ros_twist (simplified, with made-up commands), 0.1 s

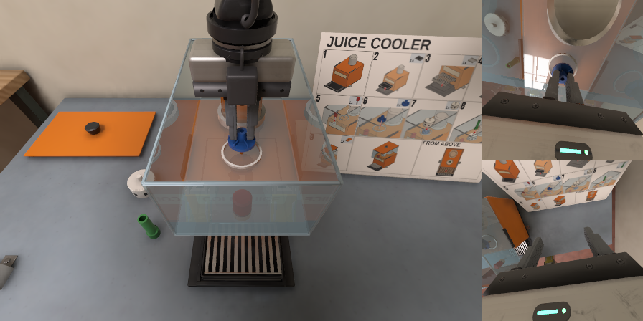R 369 -341 347, 16 0 -99, -1 -100 0, 80. L 361 -1 216, 0 0 -100, 0 -100 0, 14. Base. Head 0 51. Camera 116 0 445, 63 0 -78, 0 -100 0

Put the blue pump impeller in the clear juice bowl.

right_twist: {linear: {x: 0.000, y: 0.000, z: 0.000}, angular: {x: 0.00, y: 0.00, z: 0.00}}
right_gripper: {position: 0.080}
left_twist: {linear: {x: -0.004, y: 0.005, z: -0.046}, angular: {x: 0.00, y: 0.00, z: 0.00}}
left_gripper: {position: 0.000}
cmd_vel: {linear: {x: 0.000, y: 0.000}, angular: {z: 0.00}}
head: {pan: 0.00, tilt: 0.00}
